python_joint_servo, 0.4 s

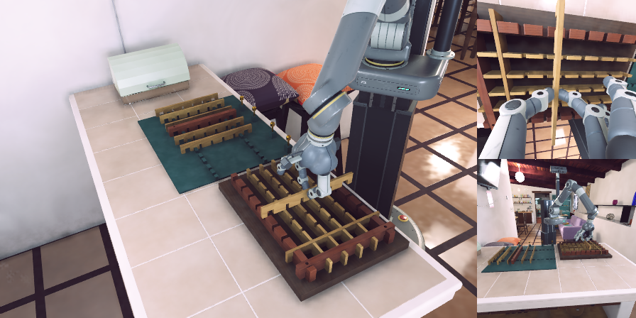R joints -6 42 -7 94 -20 59 110, 626 -32 127, -9 -14 -99, -54 -83 17, 2, tips 0 -14 175, 30 95 176, 0 11 177, -30 95 176. Torso joints 862. Base. Camera 1379 244 794, -68 -45 -58, -51 86 -6
arm.servo_j([-0.104, 0.724, -0.128, 1.633, -0.345, 1.033, 1.918])
arm.gripper.move(0.002)
arm.move_thumb(0.000, -0.014, 0.175)
arm.move_index(0.030, 0.095, 0.176)
arm.move_middle(0.000, 0.011, 0.177)
arm.move_ring(-0.030, 0.095, 0.176)
torso.move(0.862)
base.move(0.000, 0.000, 0.000)

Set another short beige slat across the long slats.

arm.servo_j([-0.159, 0.799, -0.091, 1.522, -0.351, 1.071, 1.991])
arm.gripper.move(0.000)
arm.move_thumb(0.000, 0.003, 0.167)
arm.move_middle(0.000, -0.014, 0.164)
arm.move_ring(-0.030, 0.094, 0.176)
